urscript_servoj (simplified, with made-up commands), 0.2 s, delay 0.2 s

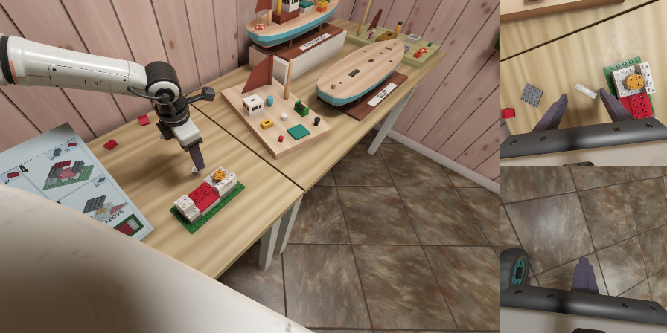R joints -16 9 10 28 -86 -3 -99, 73 -423 333, 19 -27 -94, -5 -96 26, 0. L joints 99 63 -122 104 -103 62 16, 465 367 800, 16 7 -98, -47 -87 -14, 80. Torso joints 343. Base. Head 25 52. Camera 138 32 1305, 56 26 -79, 42 -91 0
right: servoj([-0.2870, 0.1541, 0.1685, 0.4905, -1.4945, -0.0553, -1.7275])
right: rq_move(255)
left: servoj([1.7221, 1.1043, -2.1311, 1.8229, -1.7910, 1.0763, 0.2865])
left: rq_move(96)
set_torso([0.343])
set_base([0.000, 0.000, 0.0000])
set_head([0.4372, 0.9071])

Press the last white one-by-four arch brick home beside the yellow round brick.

left: servoj([1.7126, 1.0667, -2.1247, 1.7268, -1.6579, 1.0966, -0.1167])
